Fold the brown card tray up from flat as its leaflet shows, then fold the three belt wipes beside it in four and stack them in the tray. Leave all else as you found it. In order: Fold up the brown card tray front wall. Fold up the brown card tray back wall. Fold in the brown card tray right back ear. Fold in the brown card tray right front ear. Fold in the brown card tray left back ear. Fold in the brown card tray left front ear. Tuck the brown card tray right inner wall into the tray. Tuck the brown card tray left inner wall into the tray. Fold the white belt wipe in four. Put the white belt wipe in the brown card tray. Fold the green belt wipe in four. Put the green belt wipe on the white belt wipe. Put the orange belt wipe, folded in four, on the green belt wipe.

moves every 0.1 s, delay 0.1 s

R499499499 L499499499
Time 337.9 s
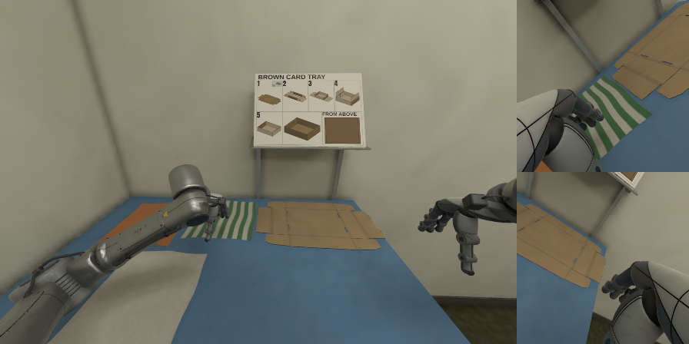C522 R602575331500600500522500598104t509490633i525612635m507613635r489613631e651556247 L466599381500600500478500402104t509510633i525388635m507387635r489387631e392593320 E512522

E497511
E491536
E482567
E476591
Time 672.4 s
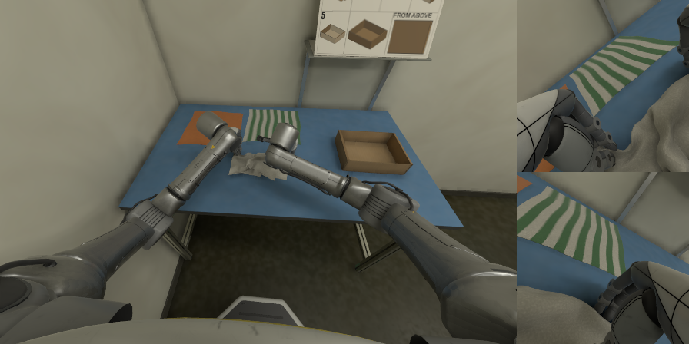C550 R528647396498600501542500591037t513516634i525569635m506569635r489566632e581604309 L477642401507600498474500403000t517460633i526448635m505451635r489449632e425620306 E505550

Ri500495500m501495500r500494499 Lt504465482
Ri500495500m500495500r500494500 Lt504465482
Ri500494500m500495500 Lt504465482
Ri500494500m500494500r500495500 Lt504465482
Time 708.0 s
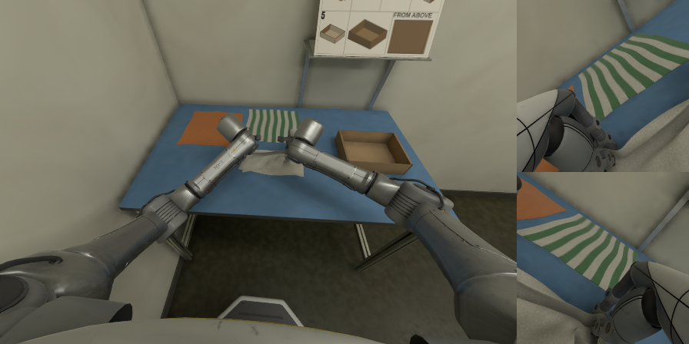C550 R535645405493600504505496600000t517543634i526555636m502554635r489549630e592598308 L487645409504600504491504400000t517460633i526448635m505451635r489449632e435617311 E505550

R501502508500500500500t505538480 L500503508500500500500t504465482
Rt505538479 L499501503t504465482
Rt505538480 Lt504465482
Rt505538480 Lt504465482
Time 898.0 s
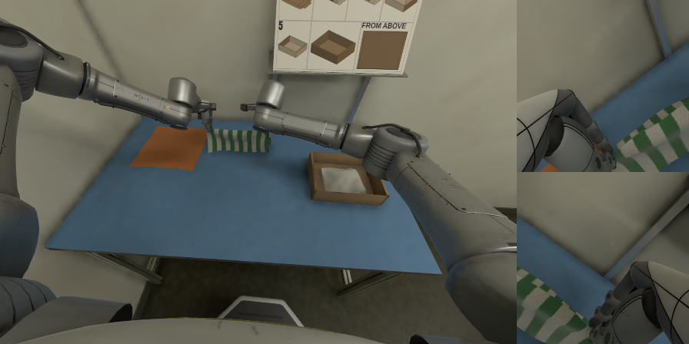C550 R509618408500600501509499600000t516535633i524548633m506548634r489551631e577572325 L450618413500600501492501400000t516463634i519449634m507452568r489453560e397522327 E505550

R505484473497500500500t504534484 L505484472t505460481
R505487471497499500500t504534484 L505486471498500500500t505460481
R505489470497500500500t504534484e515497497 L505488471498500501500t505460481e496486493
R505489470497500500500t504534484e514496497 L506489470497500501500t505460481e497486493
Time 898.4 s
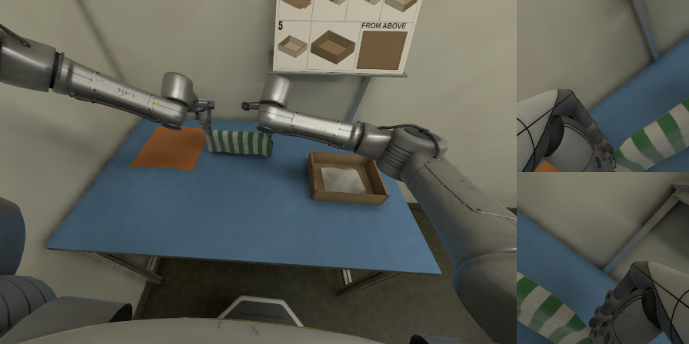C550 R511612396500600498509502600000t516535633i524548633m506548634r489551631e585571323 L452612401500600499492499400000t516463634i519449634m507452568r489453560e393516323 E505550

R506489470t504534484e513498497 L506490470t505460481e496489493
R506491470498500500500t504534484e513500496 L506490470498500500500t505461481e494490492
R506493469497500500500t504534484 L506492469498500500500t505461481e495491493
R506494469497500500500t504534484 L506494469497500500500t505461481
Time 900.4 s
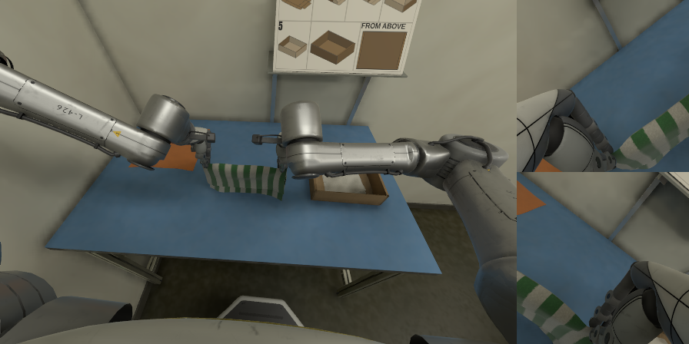C550 R519607350500599490509510599000t516536633i524548633m506548634r489551631e604571316 L459607354499599490491490401000t516463634i519449634m507452568r489453560e383509313 E505550

Rt504534484 Lt505461481
Rt504534484 Lt505461481
Rt504534484 Lt505461481
Rt504534484 Lt505461481
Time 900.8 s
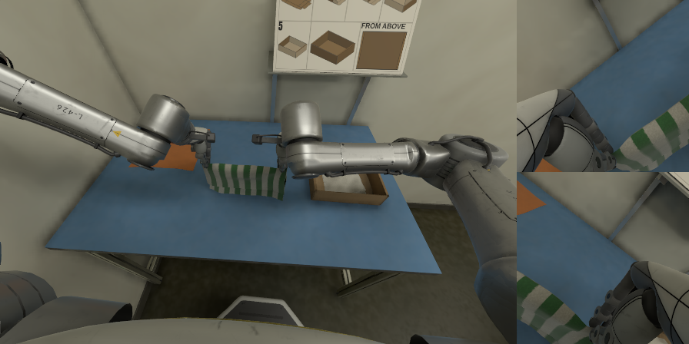C550 R519607350500599490509510599000t516536633i524548633m506548634r489551631e604571316 L459607354499599490491490401000t516463634i519449634m507452568r489453560e383509313 E505550

Rt504534484 Lt505461481
Rt504534484 Lt505461481
Rt504534484 Lt505461481
Rt504534484 Lt505461481
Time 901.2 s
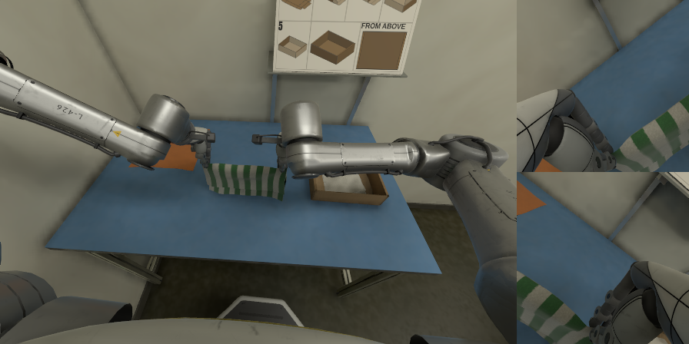C550 R519607350500599490509510599000t516536633i524548633m506548634r489551631e604571316 L459607354499599490491490401000t516462634i519449634m507452568r489453560e383509313 E505550

Rt504534484 Lt505461481
Rt504534484 Lt505461481
Rt504534484 Lt505461481
Rt504534484 Lt505461481
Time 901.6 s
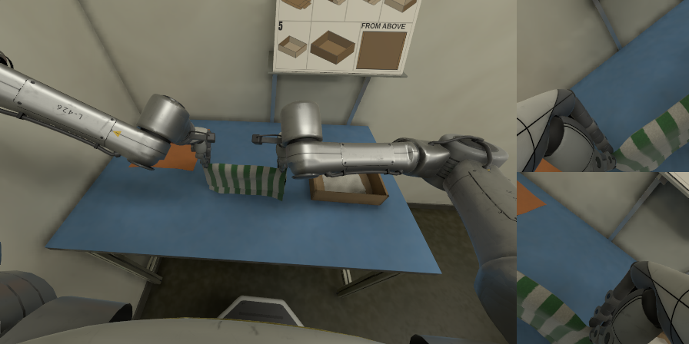C550 R519607350500599490509510599000t516536633i524548633m506548634r489551631e604571316 L459607354499599490491490401000t516462634i519449634m507452568r489453560e383509313 E505550

Rt504534484 Lt505461481
Rt504534484 Lt505461481
Rt504534484 Lt505461481
Rt504534484 Lt505461481
Rt504534484 Lt505461481
Rt504534484 Lt505461481
Rt504534484 Lt505461481
Rt504534484 Lt505461481
Rt504534484 Lt505461481
Rt504534484 Lt505461481
Rt504534484 Lt505461481
Rt504534484 Lt505461481
Rt504534484 Lt505461481
Rt504534484 Lt505461481
Rt504534484 Lt505461481
R500500499t504534484 L501500500t505461481
R501501503t504534484 L501501504t505461481
R502503508t504534484 L502503508t505461481
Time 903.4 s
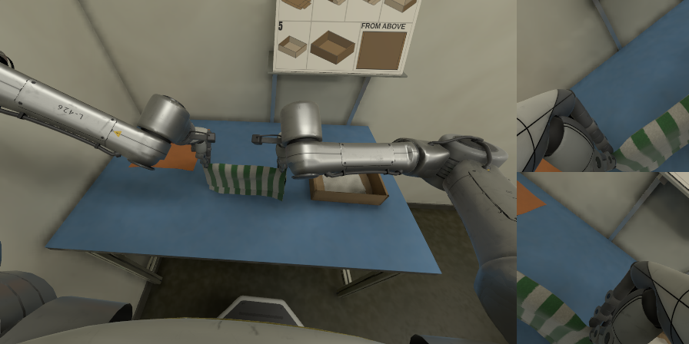C550 R519608351500599490509510599000t516536633i524548633m506548634r489551631e604571316 L460608355499599490491490401000t516462634i519449634m507452568r489453560e383510313 E505550

R503505514501500500500t504534484 L502505513501500500500t505461481
R503507517502500500500t504534484 L502507517502500500500t505461481
R502509517t504534484 L502508518t505461481
R502511517t504534484 L503510517t505461481
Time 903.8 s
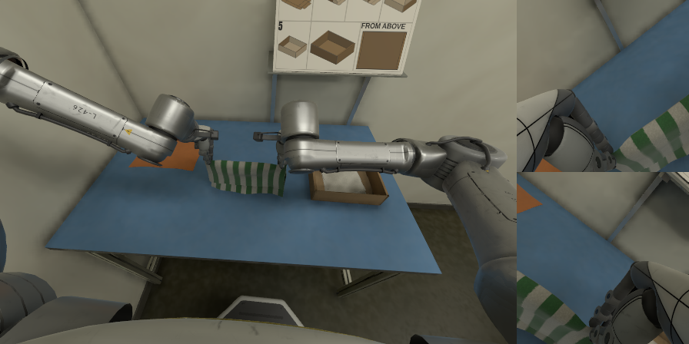C550 R519611358500600491509509599000t516536633i524548633m506548634r489551631e604572316 L460611362499600491491491401000t516462634i519449634m507452568r489453560e385512316 E505550

R502511516t504534484 L503511516t505461481
R503511516t504534484 L502511516t505461481
R503512516t504534484 L502511516t505461481e510507510
R502512516t504534484 L502511516t505461481
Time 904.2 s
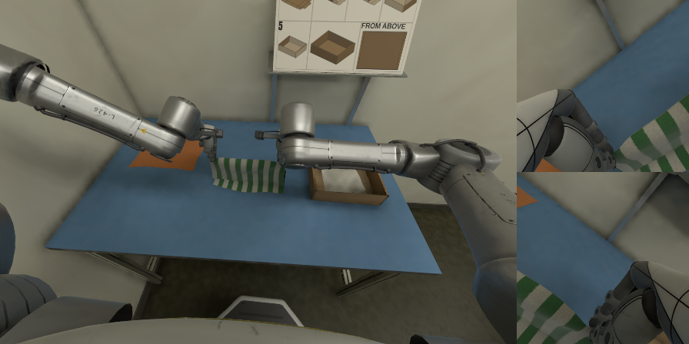C550 R520616365500600491509509599000t516536633i524548633m506548634r489551631e603574315 L461616369499600491491491401000t516462634i519449634m507452568r489453560e389516320 E505550

R502511516t504534484 L502511516t505461481
R502511516t504534484 L502511516t505461481
R502512516t504534484e497502501 L502512515t505461481
R502513515t504534484 L502512515t505461481
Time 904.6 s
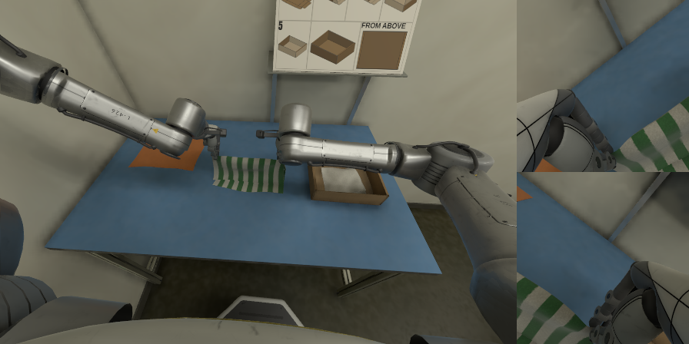C550 R521622373500600491509509599000t516536633i524548633m506548634r489551631e601575316 L462622377499600491491491401000t516462634i519449634m507452568r489453560e392519324 E505550

R502512514t504534484 L502513515t505461481
R502513514t504534484 L502513515t505461481
R502514514500500501500t504534484 L501514514500500500500t505461481e513509510
R502515513t504534484 L501515513t505461481e511510509
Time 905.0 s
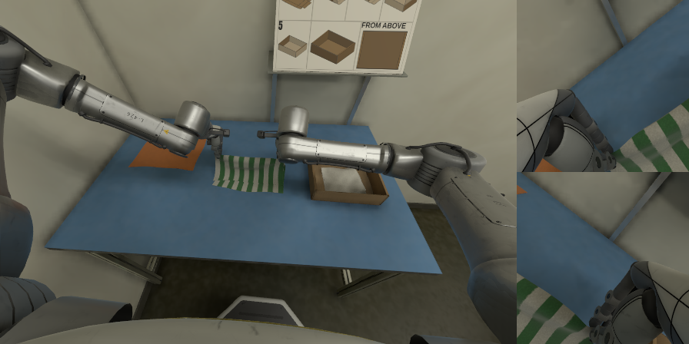C550 R522628379499600490508510599000t516536633i524548633m506548634r489551631e599577316 L462628384499600490491490401000t516462634i519449634m507452568r489453560e396524327 E505550

R502515513t504534484 L502514513t505461481
R501515513t504534484 L502514513500500500500t505461481
R501515513500500500500t504534484 L501515513t505461481
R502515513t504534484 L501515513t505461481
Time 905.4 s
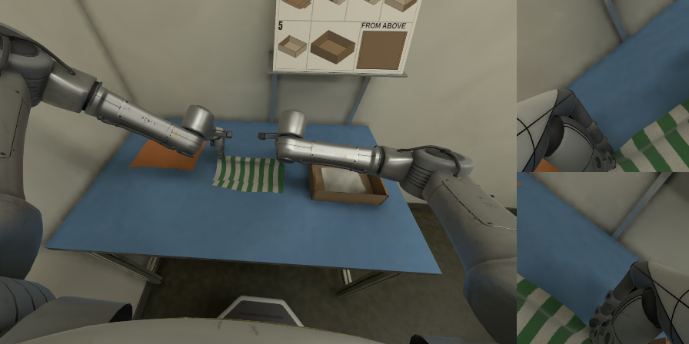C550 R522635385499599490509510599000t516536633i524548633m506548634r489551631e596580316 L463635390499599490491490401000t516462634i519449634m507452568r489453560e400529330 E505550

R502515513t504534484 L502515512500500500500t505461481
R502515512t504534484 L502515512t505461481
R502515512499500500500t504534484 L502515513499500500500t505461481
R501514512498500501500t504534484 L501514512498500500500t505461481
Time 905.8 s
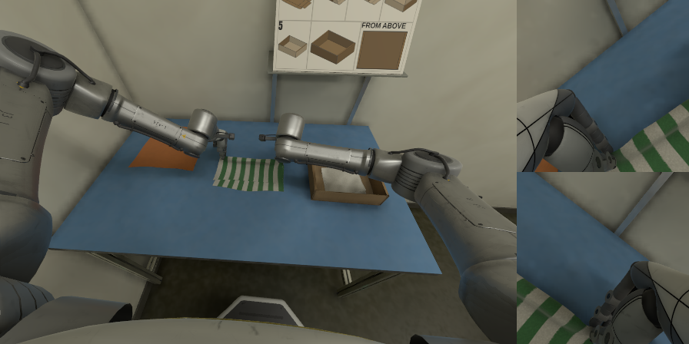C550 R523642391499599489508511599000t516536633i524548633m506548634r489551631e592582317 L464642396499599488491488401000t516462634i519449634m507452568r489453560e404535333 E505550

R501511510498500501500t504534484 L501511509498500500500t505461481e515507507
R501508506t504534484 L501508506t505461481e514504506
R501503502500500500500t504534484 Lt505461481e509504504
R501500499t504534484 Lt505461481
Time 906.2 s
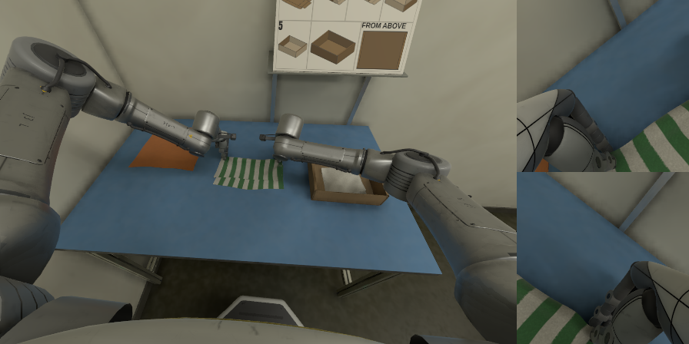C550 R523646394499599486508514599000t516536633i524548633m506548634r489551631e589583317 L464646399499599486491486401000t516462634i519449634m507452568r489453560e408536335 E505550

Rt504534484 L500499499t505461481
Rt504534484 Lt505461481
Rt504534484 Lt505461481
Rt504533485i495484491m500493495r500501500 Lt505462482i508535477
R501499500t502522491i499496497m500503498r500508501 Lt502475489i504521488m500501503r500502503
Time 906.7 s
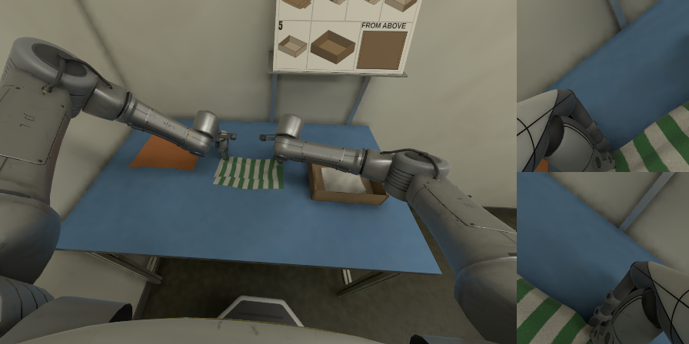C550 R523646395499599486508514599000t516536633i524548633m506548634r489551631e590583317 L464646399499599487491487401000t516462634i519449634m507452568r489453560e408537335 E505550

Rt499501499i502516502m501517501r500517501 L500499500t499498498i499493500m500502508r500501505
R500499501t498486502i501525502m502528503r500523502 Lt498514500i498475501m500500509r500503508
R500499501t497482502i500523501m501520501r500520500 L500499501t497517501i497473501m500500507r500501506
R500498501i499517500m501515500 L500498501i498479500m500500502r500501505
